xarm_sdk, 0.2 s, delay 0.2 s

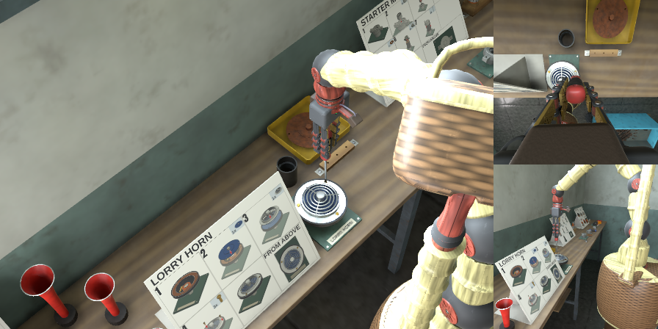R 562 69 250, 0 0 -100, 43 -91 0, 30. Base. Camera -312 505 1552, 56 -14 -82, -34 -94 -7
arm.set_servo_cartesian([562.3, 68.5, 250.5, 179.9, 0.1, 25.2])
arm.set_gripper_position(194)
base.move(0.0, 0.0, 0.0)

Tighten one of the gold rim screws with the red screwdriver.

arm.set_servo_cartesian([561.7, 68.5, 253.3, 179.9, -0.1, 25.1])
arm.set_gripper_position(2)
base.move(0.0, -0.2, 0.0)
